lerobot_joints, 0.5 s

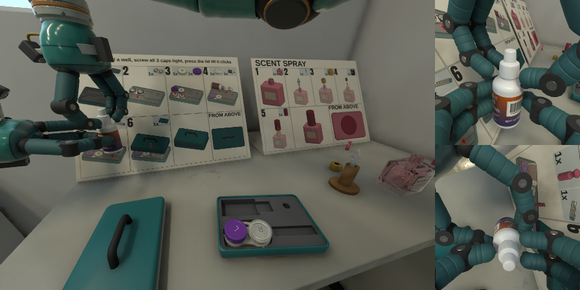R joints 100 9 -55 63 71 -103 84, 497 115 135, 1 -1 -100, 97 -25 2, 23, tips 0 -20 130, 12 19 131, -12 19 130. L joints 90 76 -109 106 -131 -36 -66, 495 121 112, 33 -93 -19, -94 -33 1, 25, tips 0 21 145, 12 -21 147, -12 -21 147. Torso joints 446. Base. Head -14 26. Camera 194 -23 218, 87 -22 -44, -25 -97 0
{"right_j1.pos": 100.2, "right_j2.pos": 8.8, "right_j3.pos": -54.9, "right_j4.pos": 62.5, "right_j5.pos": 71.0, "right_j6.pos": -103.1, "right_j7.pos": 84.2, "right_grip.pos": 18, "right_thumb_x.pos": 0.0, "right_thumb_y.pos": -20.3, "right_thumb_z.pos": 129.7, "right_index_x.pos": 11.5, "right_index_y.pos": 19.4, "right_index_z.pos": 130.8, "right_middle_x.pos": -11.5, "right_middle_y.pos": 19.5, "right_middle_z.pos": 130.5, "left_j1.pos": 89.6, "left_j2.pos": 75.8, "left_j3.pos": -109.3, "left_j4.pos": 105.5, "left_j5.pos": -130.6, "left_j6.pos": -36.0, "left_j7.pos": -65.7, "left_grip.pos": 20, "left_thumb_x.pos": 0.0, "left_thumb_y.pos": 21.2, "left_thumb_z.pos": 145.1, "left_index_x.pos": 11.5, "left_index_y.pos": -20.5, "left_index_z.pos": 146.7, "left_middle_x.pos": -11.5, "left_middle_y.pos": -20.9, "left_middle_z.pos": 146.7, "t1.pos": 446.3, "forward.pos": 0.0, "left.pos": 0.0, "turn_left.pos": 0.0, "pan.pos": -14.2, "tilt.pos": 25.8}

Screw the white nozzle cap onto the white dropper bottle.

{"right_j1.pos": 100.7, "right_j2.pos": 8.7, "right_j3.pos": -54.6, "right_j4.pos": 61.9, "right_j5.pos": 71.2, "right_j6.pos": -103.4, "right_j7.pos": 83.9, "right_grip.pos": 18, "right_thumb_x.pos": 0.0, "right_thumb_y.pos": -20.8, "right_thumb_z.pos": 129.1, "right_index_x.pos": 11.5, "right_index_y.pos": 20.0, "right_index_z.pos": 130.8, "right_middle_x.pos": -11.5, "right_middle_y.pos": 19.3, "right_middle_z.pos": 130.5, "left_j1.pos": 89.6, "left_j2.pos": 75.8, "left_j3.pos": -109.3, "left_j4.pos": 105.6, "left_j5.pos": -130.6, "left_j6.pos": -36.0, "left_j7.pos": -65.7, "left_grip.pos": 8, "left_thumb_x.pos": 0.0, "left_thumb_y.pos": 0.7, "left_thumb_z.pos": 136.4, "left_index_x.pos": 11.5, "left_index_y.pos": -4.3, "left_index_z.pos": 141.1, "left_middle_x.pos": -11.5, "left_middle_y.pos": -5.2, "left_middle_z.pos": 141.2, "t1.pos": 446.3, "forward.pos": 0.0, "left.pos": 0.0, "turn_left.pos": 0.0, "pan.pos": -14.3, "tilt.pos": 25.7}
